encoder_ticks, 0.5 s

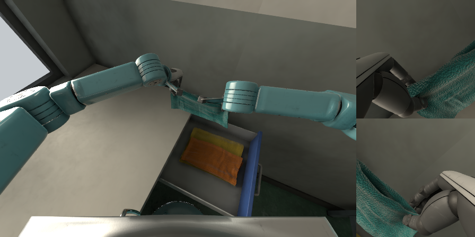R joints 80 40 -85 123 29 -103 101, 506 -182 896, 13 -6 -99, 90 -41 14, 6, tips 16 34 124, 22 55 125, 5 54 126. L joints 78 21 -77 93 37 -64 50, 591 7 896, 12 -5 -99, -90 41 -14, 1, tips 14 -33 124, 17 -50 125, 3 -49 125. Torso joints 262. Base. Head 0 55. Camera 159 -1 1305, 57 0 -82, 0 -100 0
2954,2503,1076,3444,2376,881,3195,6,16,34,124,22,55,125,5,54,126,2932,2289,1173,3107,2468,1316,2617,1,14,-33,124,17,-50,125,3,-49,125,262,0,0,2048,2049,2673

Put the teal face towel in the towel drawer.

2950,2524,1079,3458,2375,886,3191,1,17,52,118,21,43,120,4,45,122,2930,2273,1173,3103,2459,1307,2626,0,17,-54,117,19,-36,119,4,-43,122,262,0,0,2048,2050,2672
